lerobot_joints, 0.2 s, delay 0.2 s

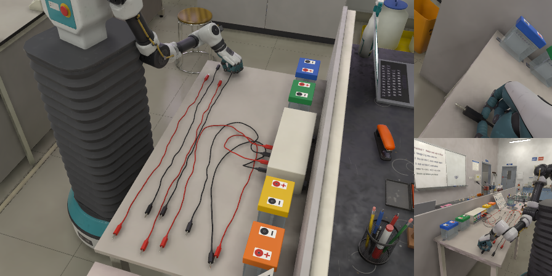R joints 18 0 66 -37 -74 79, 489 -326 -5, 0 0 -100, 31 -95 0, 0, tips 18 36 106, 19 54 107, 6 44 65, -10 41 57, -21 41 52. Torso joints 412. Base. Camera -849 -1136 1019, 60 43 -67, 58 -81 0
{"j1.pos": 18.0, "j2.pos": -0.2, "j3.pos": 65.9, "j4.pos": -37.1, "j5.pos": -74.1, "j6.pos": 79.4, "grip.pos": 0, "thumb_x.pos": 17.8, "thumb_y.pos": 36.0, "thumb_z.pos": 105.5, "index_x.pos": 19.3, "index_y.pos": 53.7, "index_z.pos": 106.6, "middle_x.pos": 6.3, "middle_y.pos": 43.8, "middle_z.pos": 64.5, "ring_x.pos": -9.5, "ring_y.pos": 40.7, "ring_z.pos": 57.4, "little_x.pos": -21.4, "little_y.pos": 40.8, "little_z.pos": 52.1, "t1.pos": 412.1, "forward.pos": 0.0, "left.pos": 0.0, "turn_left.pos": 0.0}

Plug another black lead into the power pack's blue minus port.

{"j1.pos": 17.7, "j2.pos": -0.3, "j3.pos": 67.3, "j4.pos": -36.9, "j5.pos": -75.0, "j6.pos": 78.7, "grip.pos": 0, "thumb_x.pos": 18.1, "thumb_y.pos": 40.1, "thumb_z.pos": 103.9, "index_x.pos": 20.0, "index_y.pos": 49.8, "index_z.pos": 104.8, "middle_x.pos": 6.3, "middle_y.pos": 44.3, "middle_z.pos": 63.4, "ring_x.pos": -10.4, "ring_y.pos": 42.5, "ring_z.pos": 56.2, "little_x.pos": -21.5, "little_y.pos": 41.8, "little_z.pos": 50.9, "t1.pos": 412.1, "forward.pos": 0.0, "left.pos": -0.1, "turn_left.pos": 0.0}
